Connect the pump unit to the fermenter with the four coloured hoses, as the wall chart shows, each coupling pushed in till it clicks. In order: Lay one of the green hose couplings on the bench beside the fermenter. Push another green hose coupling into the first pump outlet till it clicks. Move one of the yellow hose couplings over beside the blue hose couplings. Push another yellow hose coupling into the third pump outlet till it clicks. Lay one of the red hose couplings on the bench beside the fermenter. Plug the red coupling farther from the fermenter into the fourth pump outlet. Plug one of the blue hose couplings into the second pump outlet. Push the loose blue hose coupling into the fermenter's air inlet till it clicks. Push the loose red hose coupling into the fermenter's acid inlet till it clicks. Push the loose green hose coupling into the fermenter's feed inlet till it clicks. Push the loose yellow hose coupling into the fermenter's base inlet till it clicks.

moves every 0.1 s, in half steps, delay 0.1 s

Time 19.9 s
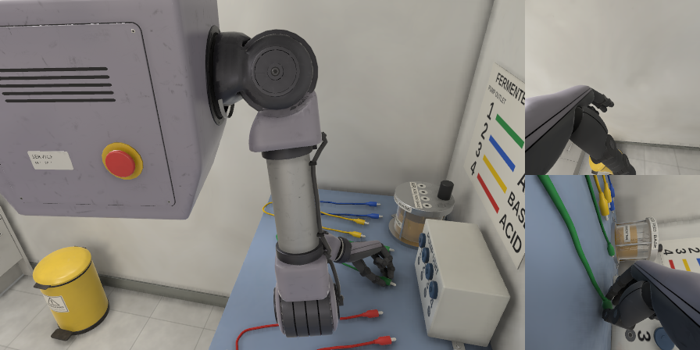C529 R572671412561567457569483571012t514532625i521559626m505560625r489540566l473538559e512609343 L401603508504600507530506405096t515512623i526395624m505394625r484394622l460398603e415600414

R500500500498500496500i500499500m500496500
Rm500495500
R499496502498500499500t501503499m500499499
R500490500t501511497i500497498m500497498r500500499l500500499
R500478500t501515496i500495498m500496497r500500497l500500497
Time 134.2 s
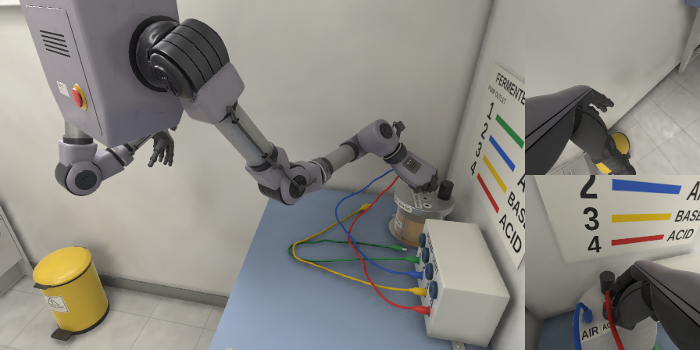C529 R611632463541584536565502424007t515534624i521558626m505555624r488543556l472541551e507600420 L403637518468588465480458412096t515512623i526395624m505394625r484394622l460398603e373608449

hold
R500506500
R500508500
hold
R497510500
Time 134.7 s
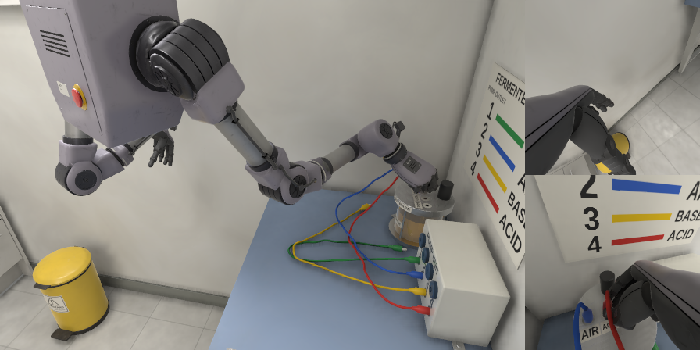C529 R611632463541584536565502424007t515534624i521558626m505555625r488543556l472541551e507600420 L403637518468588465480458412096t515512623i526395624m505394625r484394622l460398603e373608449

hold
R497512500
hold
R498512499
R498514499
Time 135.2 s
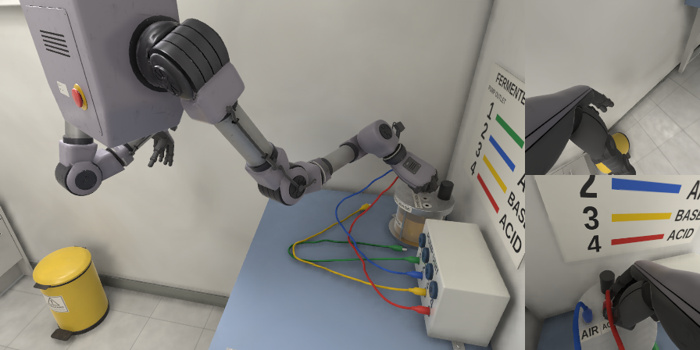C529 R611633463541584536565502424007t515534624i521558626m505555625r488543556l472541551e507600420 L404637518468588465480458412096t515512623i526395624m505394625r484394622l460398603e373608449

hold
R496512499t502521493i499487496m500492496
R496510499
hold
R497512498
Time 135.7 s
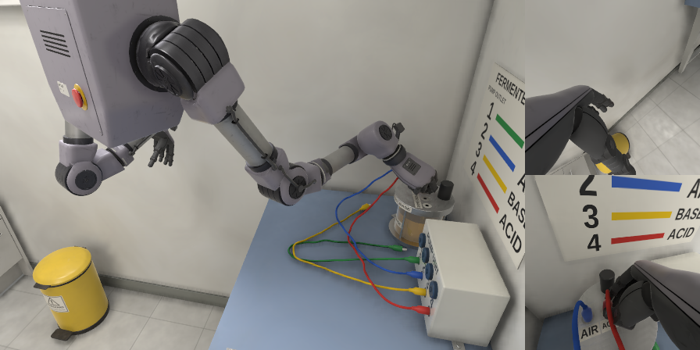C529 R611633463541584536565502424007t515535624i521559626m505555625r488543556l472541551e506600419 L404637518468588465480458412096t515512623i526395624m505394625r484394622l460398603e373608449

R497514498
R497512500
R497510498
hold
R495506496
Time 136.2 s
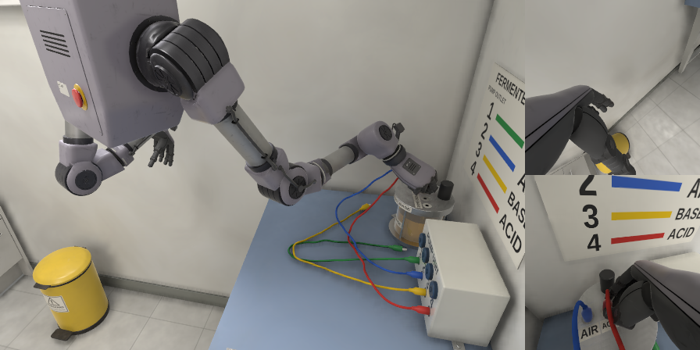C529 R611633463541584537565502424007t515535624i521559626m505555625r488543556l472541551e506600419 L404637518468588465480458412096t515512623i526395624m505394625r484394622l460398603e373608449

R494504498
R496506499
R497504500t503521492i499485494m500490495
R499504502
R498504503
R500502503
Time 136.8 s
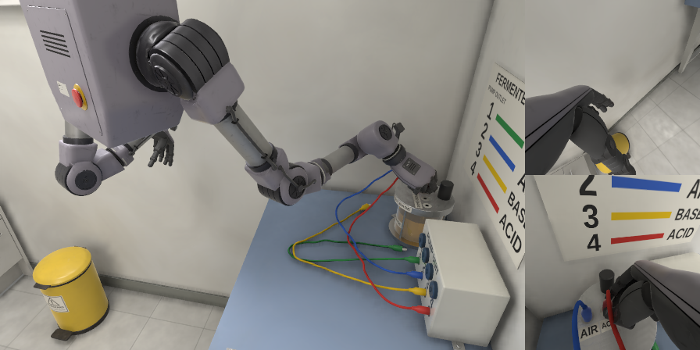C529 R610633463541584536565502424007t515535624i521559626m505555625r488543556l472541551e506600419 L404637518468588465480458412096t515512623i526395624m505394625r484394622l460398603e373608449

R502502501
R503504502
R502506504
hold
R502506504
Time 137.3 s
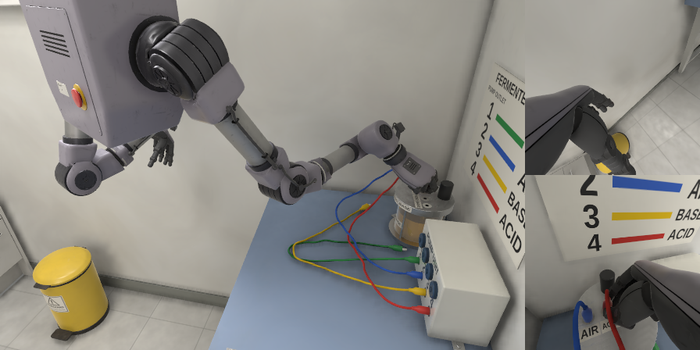C529 R611633463541584536565501424007t515535624i521559626m505555625r488543556l472541551e507600420 L403637518468588465480458412096t515512623i526395624m505394625r484394622l460398603e373608449

R502504501
R500504500
R497504500
R499506502
hold
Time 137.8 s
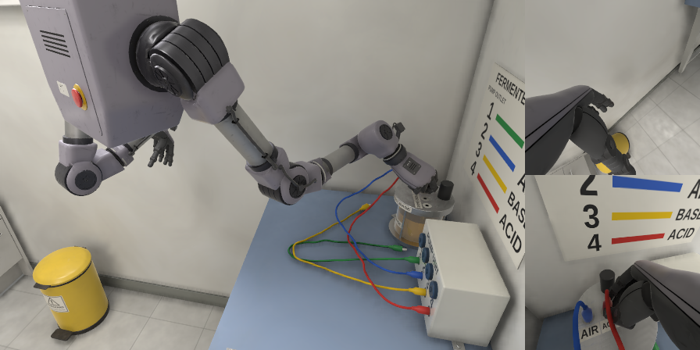C529 R611633463541584536565502424007t515535624i521559626m505555625r488543556l472541551e507600420 L403637518468588465480458412096t515512623i526395624m505394625r484394622l460398603e373608449

R500508500
R498506499
R498504499
R500504497
R498502496
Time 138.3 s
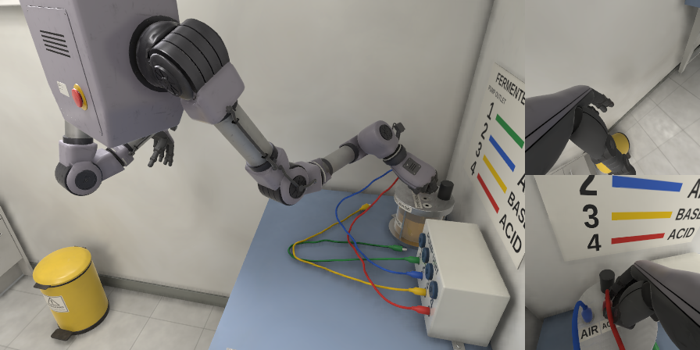C529 R611633463541584536565502424007t515535624i521559626m505555625r488543556l472541551e507600420 L403637518468588465480458412096t515512623i526395624m505394625r484394622l460398603e373608449

R495500496500500500500
R498502496
R500506497
R500508497
hold
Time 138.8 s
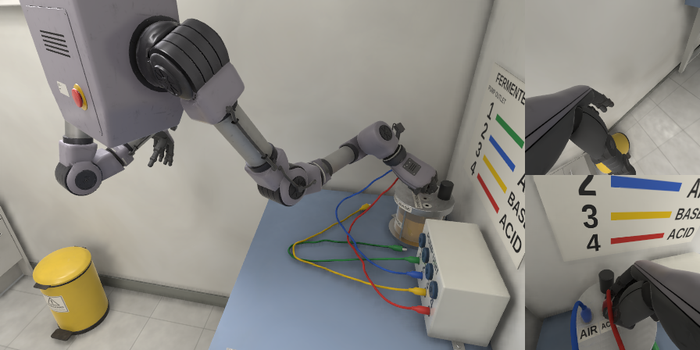C529 R611633462541584537565502424007t515535624i521559626m505555625r488543556l472541551e507600419 L403637518468588465480458412096t515512623i526395624m505394625r484394622l460398603e373608449

R497508498
hold
R496504499
R493504500
R494502501
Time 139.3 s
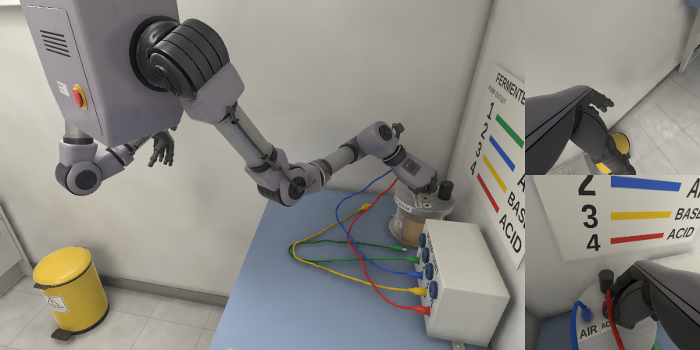C529 R610633462541584537565502424007t515535624i521559626m505555625r488543556l472541551e506600419 L404637518468588465480458412096t515512623i526395624m505394625r484394622l460398603e373608449

R495502504
R496506499
R498508499
R498508499
hold
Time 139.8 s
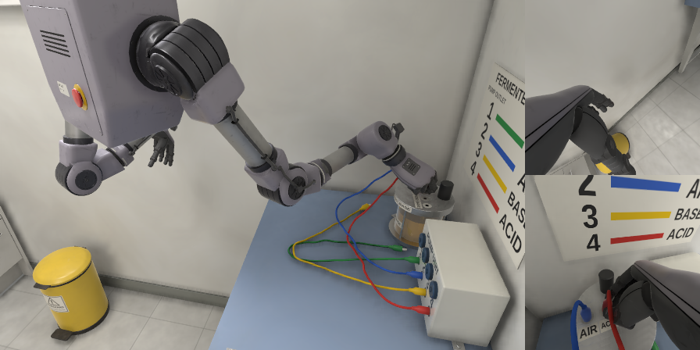C529 R610633462541584536565501424007t515535624i521559626m505555625r488543556l472541551e506600419 L404637518468588465480458412096t515512623i526395624m505394625r484394622l460398603e373608449

R497510500
hold
R496506505
R495506506
R497506508
R501504508
R496504505
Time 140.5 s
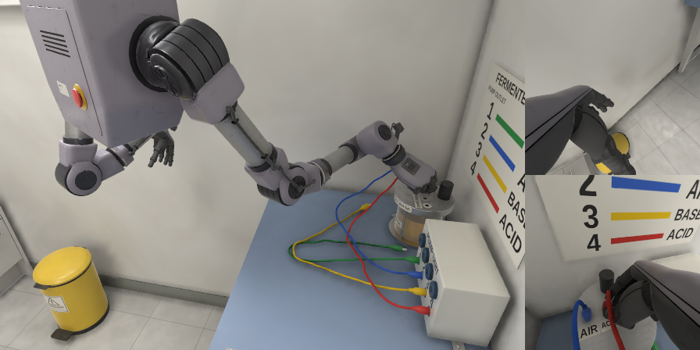C529 R610633463541584536564501424007t515535624i521559626m505555625r488543556l472541551e506600420 L404637518468588465480458412096t515512623i526395624m505394625r484394622l460398603e373608449

R494506501
hold
R497508500
R497510500
R498508503
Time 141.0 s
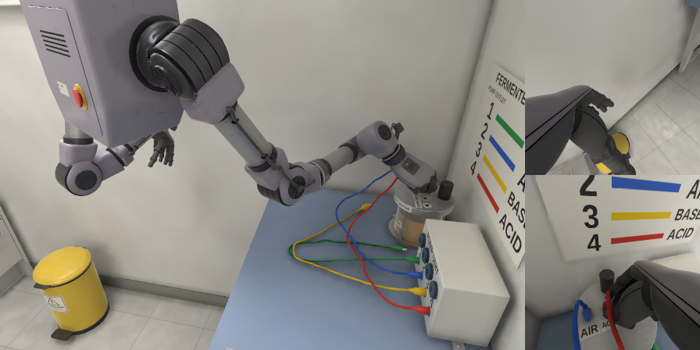C529 R610633463541584536565501424007t515535624i521559626m505555625r488543556l472541551e506600420 L404637518468588465480458412096t515512623i526395624m505394625r484394622l460398603e373608449

R499506504
R501506506
R504504505
R502502504
R499504502
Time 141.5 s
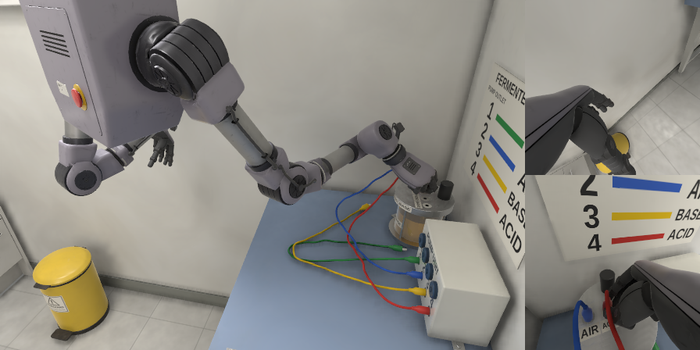C529 R611633463541584536565501424007t515535624i521559626m505555625r488543556l472541551e507600420 L403637518468588465480458412096t515512623i526395624m505394625r484394622l460398603e373608449

hold
R499506502
hold
R499508502
R502506501
R503504500
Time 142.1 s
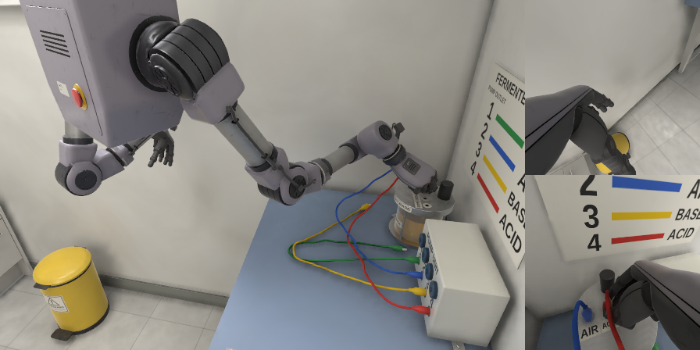C529 R611633463541584536565501424007t515535624i521559626m505555625r488543556l472541551e507600420 L403637518468588465480458412096t515512623i526395624m505394625r484394622l460398603e373608449

R504504501
R504502501
R503500500
R498502499
R498504499
